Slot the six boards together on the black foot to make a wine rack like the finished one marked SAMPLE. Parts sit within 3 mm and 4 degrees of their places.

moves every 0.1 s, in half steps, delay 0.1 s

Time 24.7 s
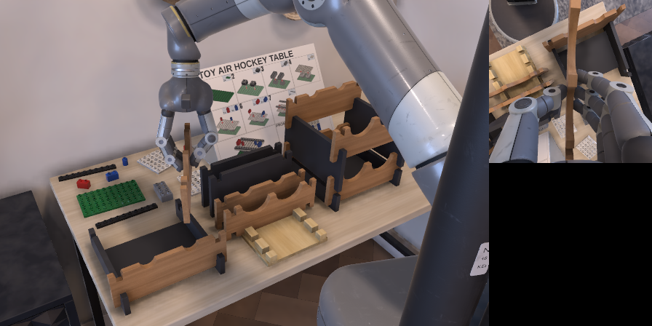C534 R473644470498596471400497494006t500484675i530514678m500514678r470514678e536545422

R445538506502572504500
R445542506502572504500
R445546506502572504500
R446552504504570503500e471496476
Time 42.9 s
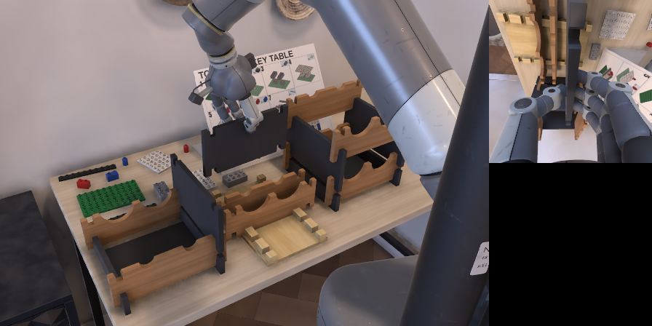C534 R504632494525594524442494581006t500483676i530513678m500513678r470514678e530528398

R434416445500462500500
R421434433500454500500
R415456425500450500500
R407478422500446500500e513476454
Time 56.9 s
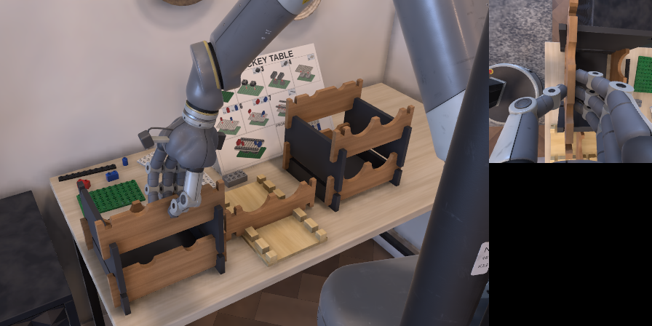C534 R470643431468594490451492587008t500482676i530514679m500514678r470514678e546515388

Rt500497500i500504500m500504500r500504500
Ri500504500m500504500r500504500
hold
R500500500
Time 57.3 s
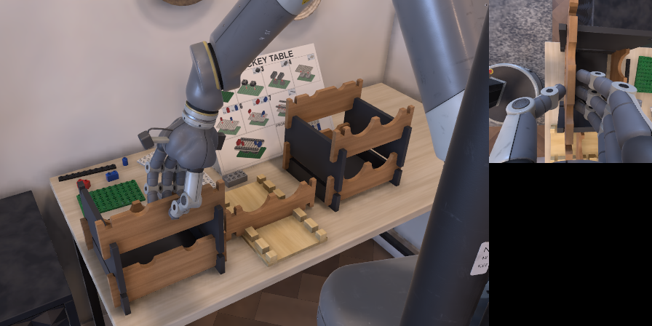C534 R470643431468594490450493587015t500479676i530518679m500518678r470518678e546515388

R500486500
R500470500
R503448501
R504430505
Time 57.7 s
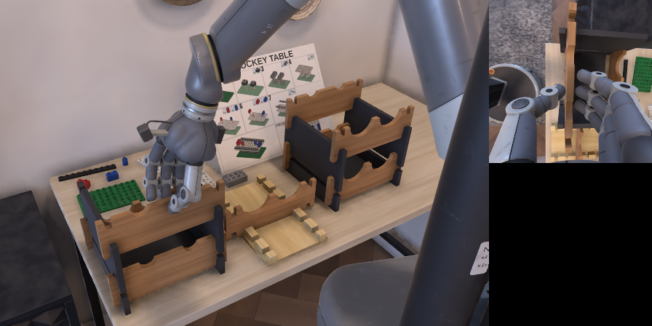C534 R470638431468594490450492587017t500479676i530519679m500519678r470519678e548514386

R513416514502500495500
R528418526504500489500
R548446546507500483500
R565480562511500477500
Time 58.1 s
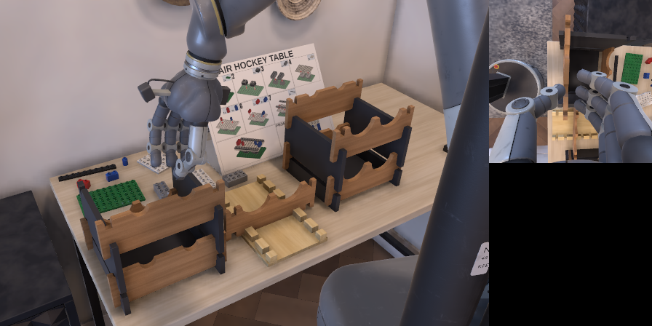C534 R475621435473596493450492586017t500479676i530519679m500519678r470519678e554510379

R568514567513500476500
R568536567513502476500
R566552564511502477500
R565560562511500477500
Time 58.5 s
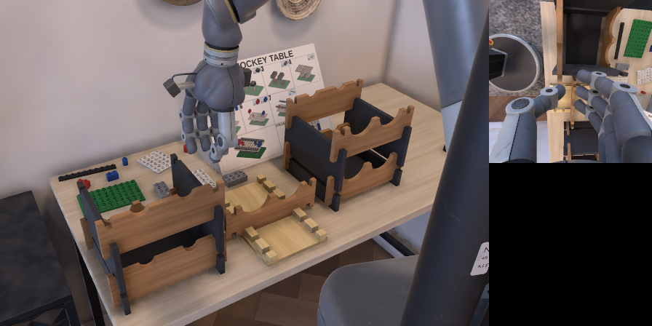C534 R490624450490599502450493586017t500479676i530519679m500519678r470519678e553510381

R562566559511500477500
R561568557512500479500
R557572555512500479500
R556576553512502479500
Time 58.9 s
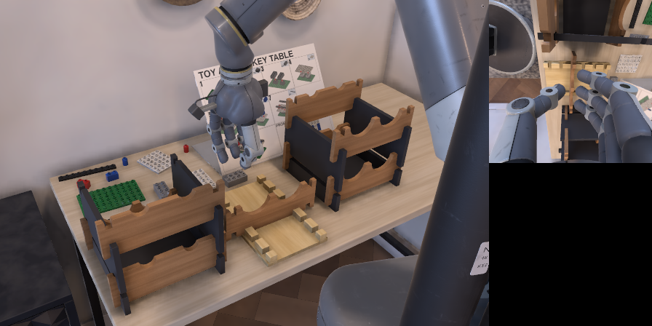C534 R502636461504600508449495586017t500479676i530519679m500519678r470519678e547515388

R554578552513502481500
R550580549512500483500
R547578542508500485500
R536572534507500488500
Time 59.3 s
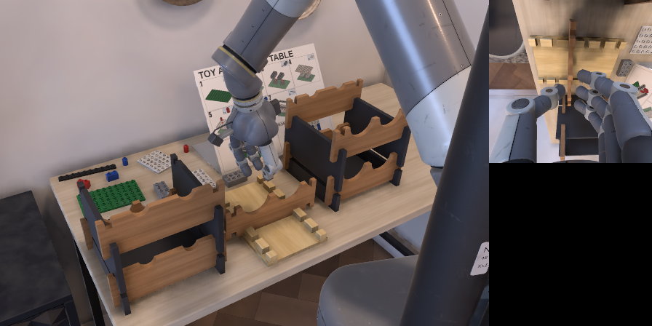C534 R514652473518597516449495586017t500479676i530519679m500519678r470519678e539522397

R521558521505498493500e470526512
R511544508503498496500e479516503
R503526501e493504499
R503510501502500499500e502494495
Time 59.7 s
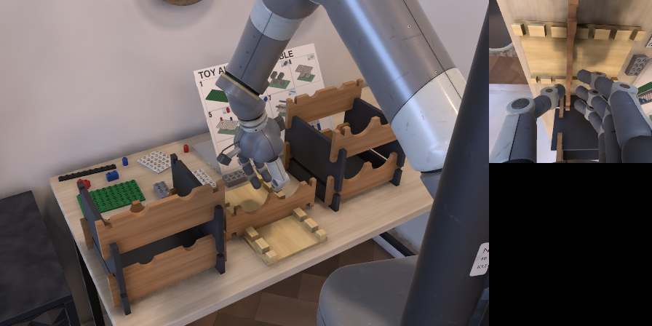C534 R520665478524595519449496586017t500479676i530519679m500519678r470519678e532530402

hold
R499502498
R499506498
R500520500
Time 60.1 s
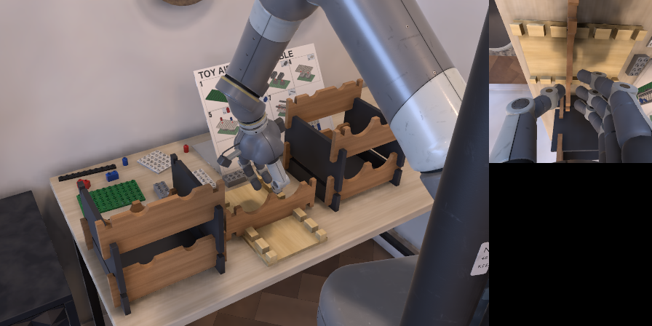C534 R520665478524595520449495586017t500479676i530519679m500519678r470519678e531530402

R500536500
R500554500
R500566500
R500562500
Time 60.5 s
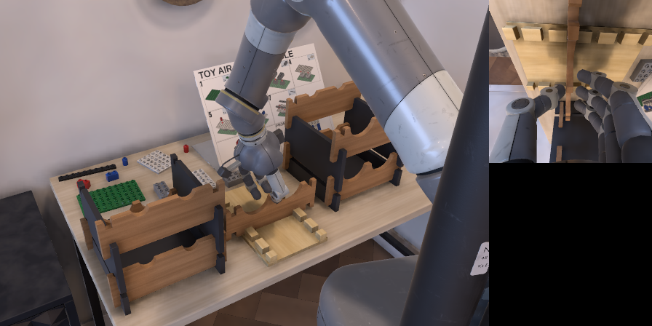C534 R520674478525595520449496586017t500479676i530519679m500519678r470519678e528534405

R500552500
R502540499
R502528499
R500516500
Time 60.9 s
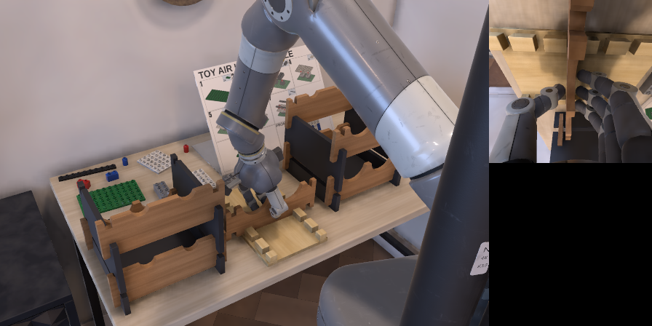C534 R520684478525595520449496586017t500479676i530519679m500519678r470519678e524541409

hold
hold
hold
Rt500506500i500494500m500494500r500494500
hold
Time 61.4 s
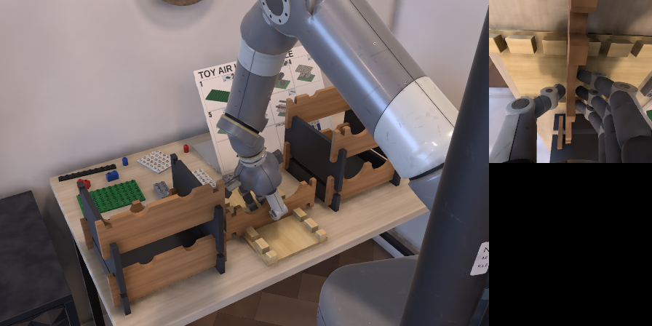C534 R520685478524595520449495586017t500479676i530519679m500519678r470519678e524542410

Ri500494500m500494500
Rt500500499i500493499m500494499r500499499
Rt500504498i500497499m500497499r500497499
Rt500511496i500495498m500495498r500494498
Rt500518493i500493497m500493497r500491497
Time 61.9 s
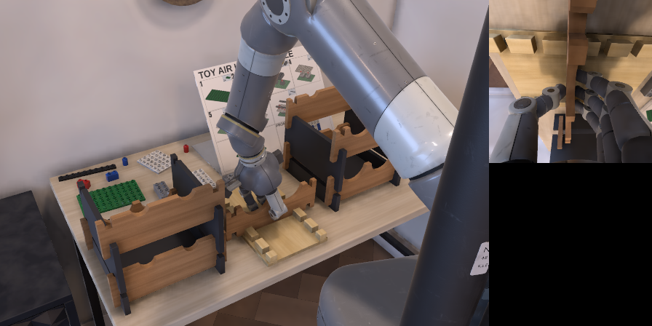C534 R520685478524595520449495586009t500481676i530513679m500513679r470515678e524542410

Rt500520491i500492496m500491496
R500492500t500519492i500491496r500490496
R500476500t500518492
R500452500500502500500
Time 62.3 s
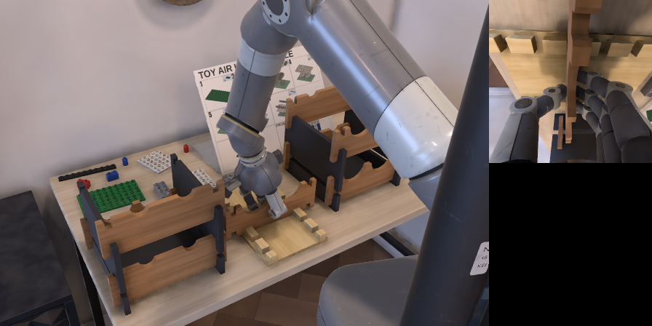C534 R520685478524595520449495586006t500484676i530513678m500513678r470514678e524542409

R500430500
R494410501500508500500
R486396498500516500500
R475388499500526500500
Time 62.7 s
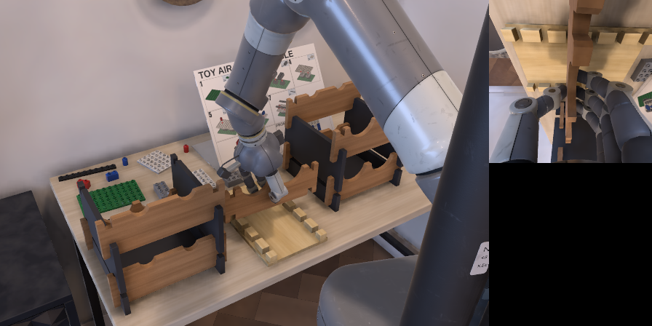C534 R520673478525595520450495586006t500484676i530513678m500513678r470514678e529533404

R463388498500540500500
R454396497499552498500
R443408496499562498500
R438422496499568498500
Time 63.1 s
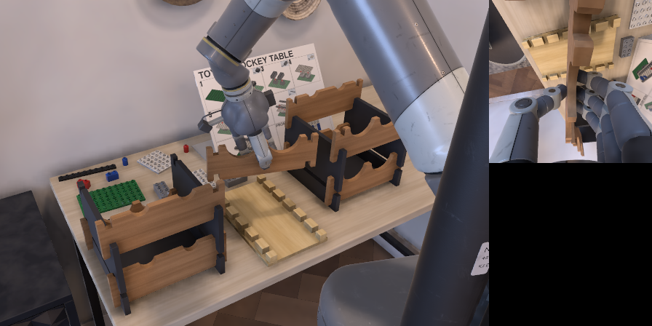C534 R514648477528595514472494596006t500484676i530513678m500513678r470514678e531526397

R438438496500572500500
R438454496500570500500
R438464496499570498500
R438472496499570498500
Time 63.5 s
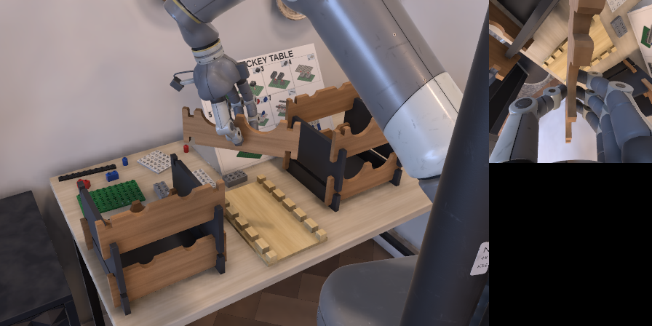C534 R499630476531595496529494595006t500484676i530513678m500513678r470514678e525532398

R441478497500570500500
R445484496500568500500
R445488496500568500500
R442494495500570500500
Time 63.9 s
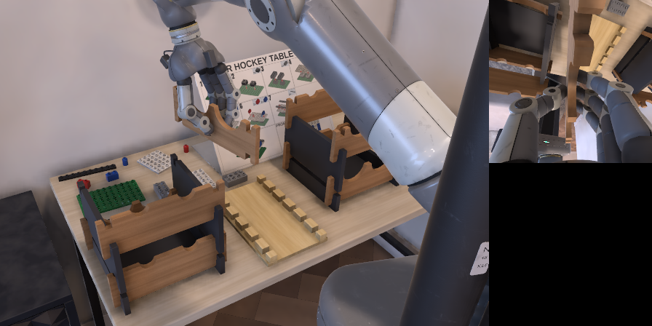C534 R486624475525595481574494567006t500484676i530513678m500513678r470514678e518542404

R445496496500570500500
R446500495500568500500
R444502494500568500500
R443506492501568502500
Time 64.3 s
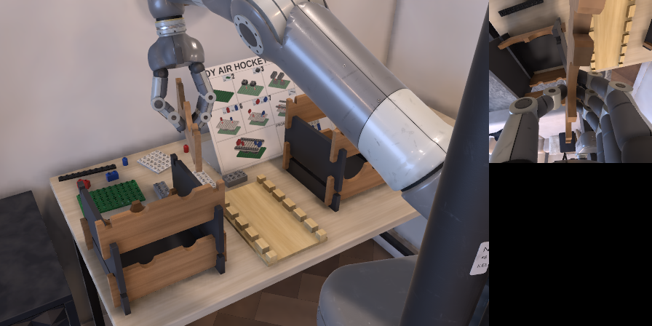C534 R474623473514595472596493526006t500484676i530513678m500513678r470514678e515551409

R446510493501570502500
R446514493500570500500
R444518494500570500500
R444524494501568502500
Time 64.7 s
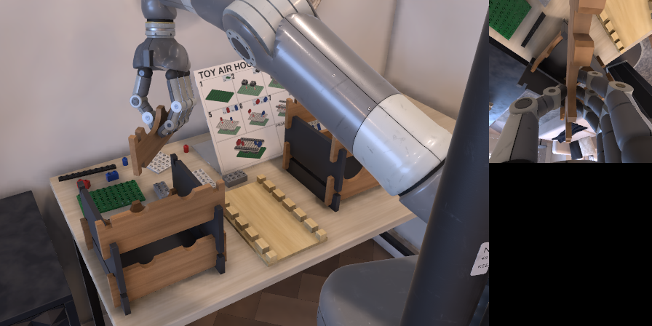C534 R461624472498595468596493474006t500484676i530513678m500513678r470514678e512554409

R447528492501568502500
R450534493502562499500
R457542494502554499500
R469544495501540502500
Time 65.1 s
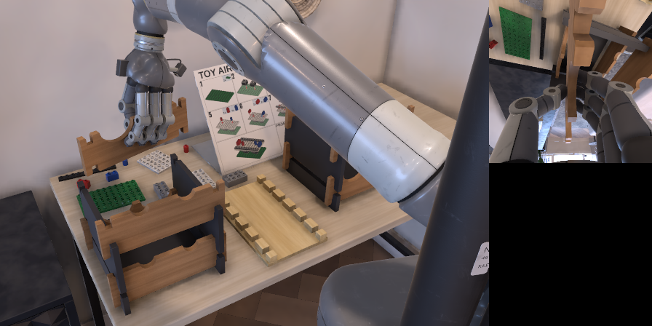C534 R449629470483595473570492429006t500484676i530513678m500513678r470514678e507555402

R486542498501520502500e485506478
R498532501503506501500
R500518500
hold
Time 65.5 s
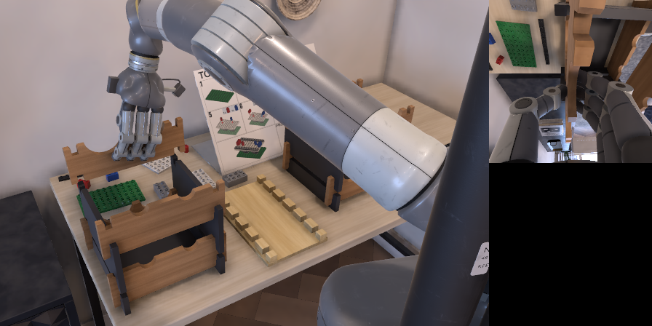C534 R443638469477595478551492414006t500484676i530513678m500513678r470514678e503557398

R502498499500500500500
hold
hold
R502516499498498501500
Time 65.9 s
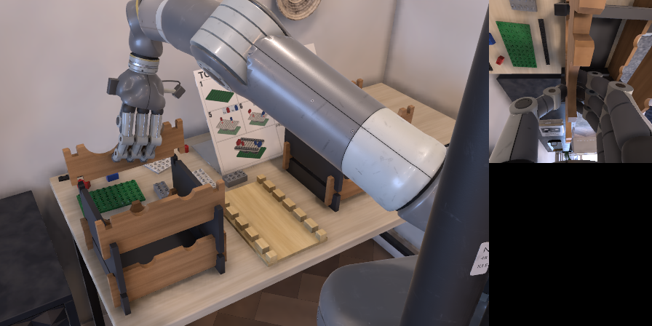C534 R443639469477595478551493414006t500484676i530513678m500513678r470514678e503557398

R502530499
R503536501498498501500
R502532499
R502526499
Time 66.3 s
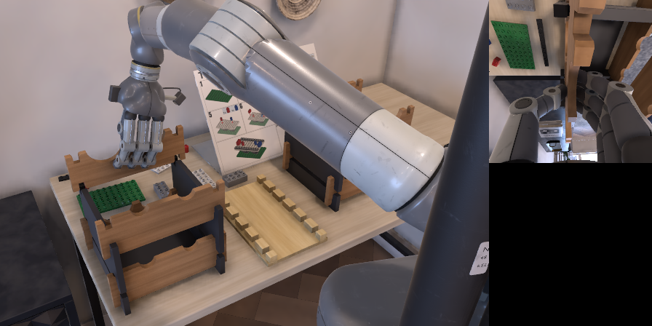C534 R443643469477595477552492415006t500484676i530513678m500513678r470514678e502559399

R500522500
R500522500
R502522499
R502518499
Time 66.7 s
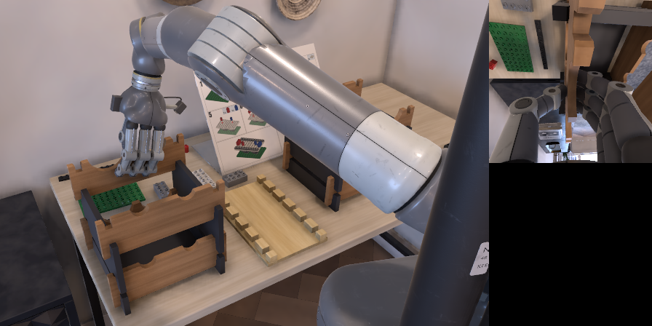C534 R443649469477594477552492415006t500484676i530513678m500513678r470514678e501561400

R500512500
R500506500
hold
hold
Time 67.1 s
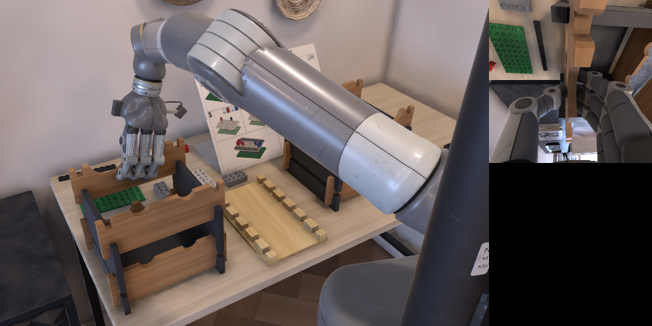C534 R443651469477594477552492415007t500483676i530514678m500514678r470515678e501562400

Rt500509497i500495498m500495498r500495498
Rt500499500i500499500m500499500r500499500
Rt500498500i500501500m500501500r500501500
Rt500497500i500503500m500503500r500503500
Rt500497500i500504500m500504500r500504500
Rt500493500i500509500m500509500r500508500
Rt500485500i500516500m500516500r500515500
R502498499t500478500i500518500m500522500r500521500
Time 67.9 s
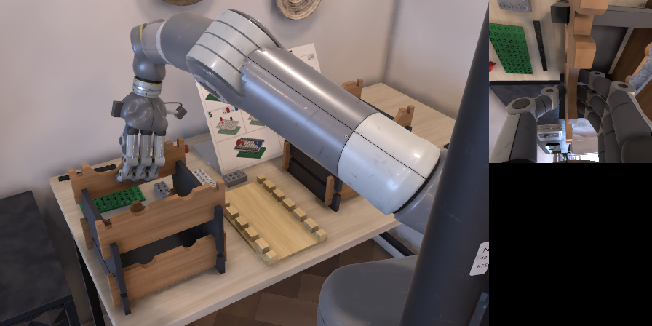C534 R443652469477594477552492415016t500479676i530518678m500518678r470519678e501563400

R500482500i500519500m500518500r500518500
R500462500
R500440500
R502422499
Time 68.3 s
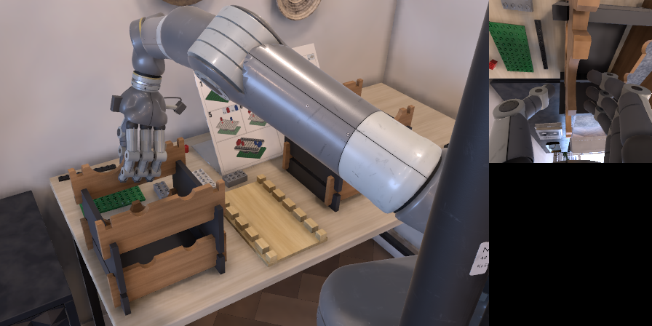C534 R443647469477594477552492415056t500459676i530538679m500539679r470539679e502560400

R505408497
R509406491
R525418474
R544434457
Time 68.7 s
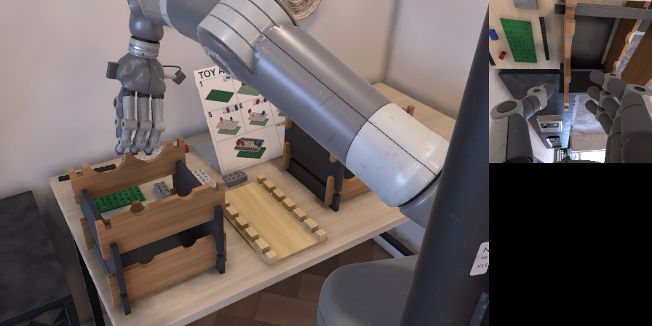C534 R444630469477594477552492415060t500457676i530541678m500541679r470540678e506552398

R556456446
R558478445
R547492455
R534496468
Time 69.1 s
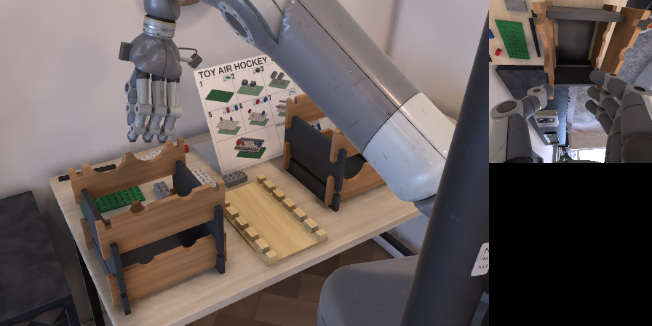C534 R453617460476594477552493415060t500457676i530541678m500541679r470540678e512536386

R516500483
R505504496
hold
hold
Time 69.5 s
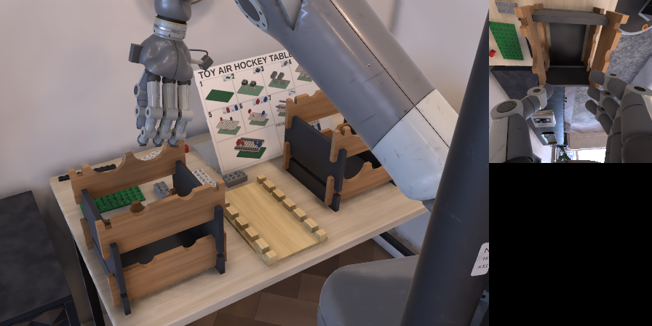C534 R459616454476594477552492415060t500457676i530541678m500541679r470540678e514532382

hold
hold
hold
hold
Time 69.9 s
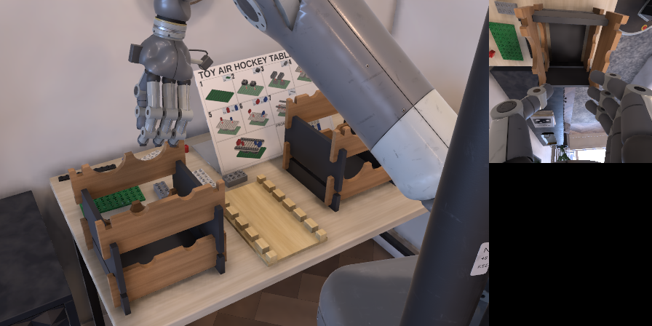C534 R459616454477594477552492415060t500457676i530541678m500541679r470540678e514532382

hold
hold
hold
hold
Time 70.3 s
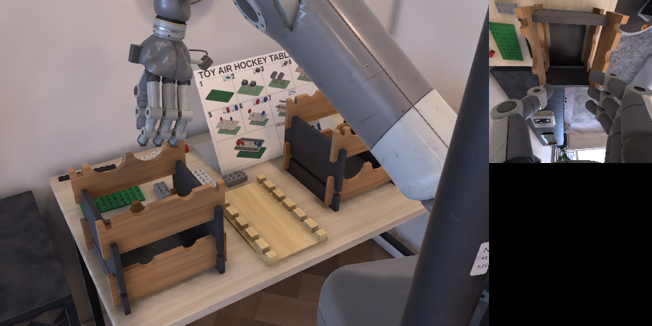C534 R459616454477594477552492415060t500457676i530541678m500541679r470540678e514532382

done
